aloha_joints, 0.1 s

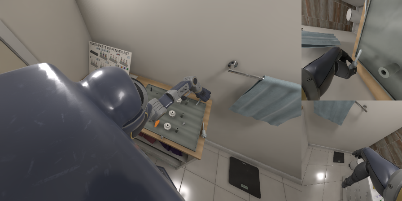R joints 50 34 -13 117 35 -115 -17, 412 -360 289, 0 0 -100, 100 9 0, 96, tips 15 -12 123, 21 106 124, 4 106 125, -13 107 122, -28 104 102. L joints 26 41 -20 46 50 -56 -113, 667 295 52, 53 24 -81, -27 96 10, 6, tips 15 -32 124, 16 -61 125, 6 -44 65, -10 -41 57, -21 -40 52. Torso joints 667. Base. Head 58 53. Camera 73 63 720, 31 50 -80, 85 -53 0
[0.461, 0.715, -0.349, 0.799, 0.872, -0.982, -1.973, 0.06, 0.015, -0.032, 0.124, 0.016, -0.061, 0.125, 0.006, -0.044, 0.065, -0.010, -0.041, 0.057, -0.021, -0.040, 0.052, 0.879, 0.596, -0.234, 2.044, 0.615, -2.013, -0.294, 1.00, 0.015, -0.012, 0.123, 0.021, 0.106, 0.124, 0.004, 0.106, 0.125, -0.013, 0.107, 0.122, -0.028, 0.104, 0.102, 0.667, 0.000, 0.000, 0.000, 1.010, 0.933]

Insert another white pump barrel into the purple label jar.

[0.463, 0.504, -0.373, 1.105, 0.627, -0.869, -1.656, 0.00, 0.016, -0.041, 0.121, 0.017, -0.052, 0.123, 0.006, -0.045, 0.063, -0.010, -0.042, 0.056, -0.021, -0.041, 0.051, 0.879, 0.596, -0.235, 2.043, 0.614, -2.012, -0.295, 1.00, 0.015, -0.012, 0.123, 0.021, 0.106, 0.124, 0.004, 0.106, 0.125, -0.013, 0.107, 0.122, -0.028, 0.104, 0.102, 0.667, 0.000, 0.000, 0.000, 1.009, 0.933]
